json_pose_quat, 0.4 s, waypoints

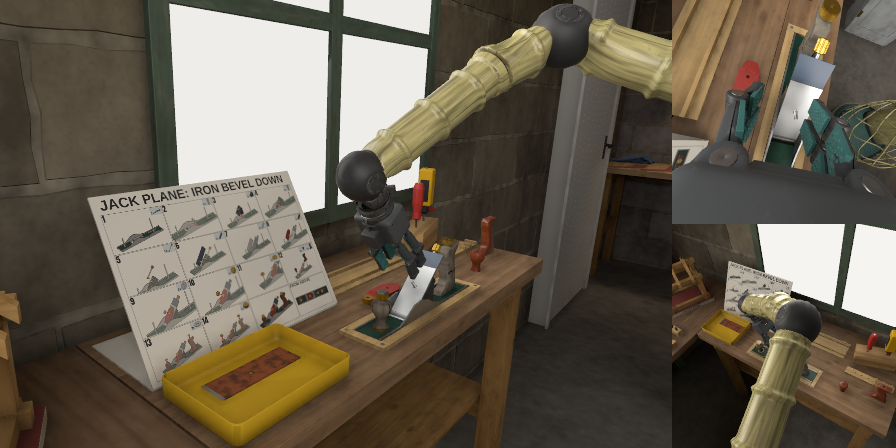R 802 -278 110, -31 -52 -80, -87 50 1, 60. Base. Camera 772 659 426, 17 -95 -26, -98 -18 3
{"arm": {"position": [0.802, -0.278, 0.110], "rotation": [0.278, 0.475, -0.820, 0.153], "gripper": 0.060}, "base": [0.000, 0.000, 0.000]}

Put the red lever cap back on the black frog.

{"arm": {"position": [0.830, -0.334, 0.127], "rotation": [0.115, 0.495, -0.859, 0.063]}, "base": [0.000, 0.000, 0.001]}
